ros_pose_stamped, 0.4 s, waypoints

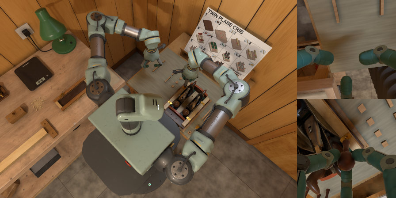R 499 56 145, 0 0 -100, 93 37 0, 21, tips 0 -19 146, 16 9 146, -16 9 146. L 427 287 150, 0 0 -100, 34 -94 0, 40, tips 0 28 133, 24 -14 132, -24 -14 133. Base. Camera -53 -159 1153, 28 27 -92, 70 -72 0
right_pose: {position: {x: 0.4989, y: 0.0555, z: 0.1449}, orientation: {x: -0.563, y: -0.827, z: 0.000, w: 0.002}}
right_gripper: {position: 0.0212}
right_thumb: {thumb_x: 0.0000, thumb_y: -0.0189, thumb_z: 0.1456}
right_index: {index_x: 0.0157, index_y: 0.0089, index_z: 0.1457}
right_middle: {middle_x: -0.0162, middle_y: 0.0095, middle_z: 0.1456}
left_pose: {position: {x: 0.4270, y: 0.2868, z: 0.1504}, orientation: {x: 0.985, y: 0.175, z: -0.002, w: 0.000}}
left_gripper: {position: 0.0400}
left_thumb: {thumb_x: 0.0000, thumb_y: 0.0277, thumb_z: 0.1329}
left_index: {index_x: 0.0244, index_y: -0.0139, index_z: 0.1324}
left_middle: {middle_x: -0.0244, middle_y: -0.0143, middle_z: 0.1326}
base: {forward: 0.0000, left: 0.0000, turn_left: 0.000}

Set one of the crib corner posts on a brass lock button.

right_pose: {position: {x: 0.4990, y: 0.0553, z: 0.1344}, orientation: {x: -0.562, y: -0.827, z: 0.000, w: 0.002}}
right_gripper: {position: 0.0066}
right_thumb: {thumb_x: 0.0000, thumb_y: -0.0127, thumb_z: 0.1430}
right_index: {index_x: 0.0059, index_y: 0.0039, index_z: 0.1408}
right_middle: {middle_x: -0.0074, middle_y: 0.0046, middle_z: 0.1410}
left_pose: {position: {x: 0.4269, y: 0.2868, z: 0.1505}, orientation: {x: 0.985, y: 0.175, z: -0.001, w: 0.000}}
left_gripper: {position: 0.0399}
left_thumb: {thumb_x: 0.0000, thumb_y: 0.0276, thumb_z: 0.1329}
left_index: {index_x: 0.0239, index_y: -0.0135, index_z: 0.1323}
left_middle: {middle_x: -0.0238, middle_y: -0.0138, middle_z: 0.1325}
